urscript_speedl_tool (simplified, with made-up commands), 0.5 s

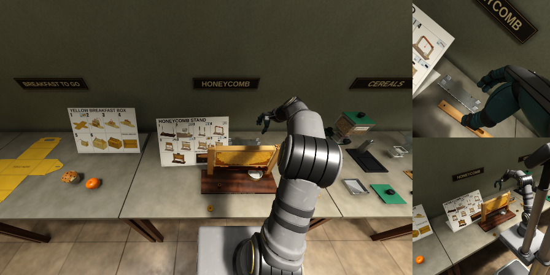R 274 479 551, -14 99 0, -3 0 100, 54, tips 13 6 105, 20 72 105, 5 72 105. Base. Head 0 45. Camera 784, 0 71 71, 100 0 0

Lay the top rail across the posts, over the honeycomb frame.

speedl(in_tool([-0.004, 0.000, -0.001, 0.00, 0.00, 0.01]), a=5)
rq_move(84)
set_thumb([0.000, 0.000, 0.000])
set_index([0.000, 0.000, 0.000])
set_middle([0.000, 0.000, 0.000])
set_base([0.076, -0.236, -0.014])
set_head([0.00, 0.00])
